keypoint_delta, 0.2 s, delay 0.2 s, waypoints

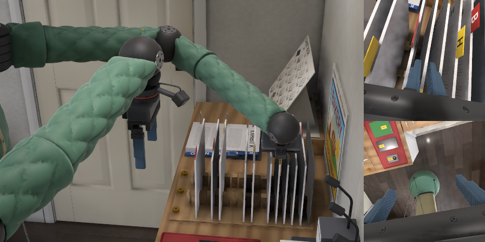R -90 593 1032, 0 100 0, -15 0 -99, 110. L 279 870 1468, 9 76 64, 99 0 -13, 13. Base. Camera 1081, -1 46 89, 100 2 0

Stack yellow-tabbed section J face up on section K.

R499500500500500500500500500 L499501500506500498497500500 B500500500
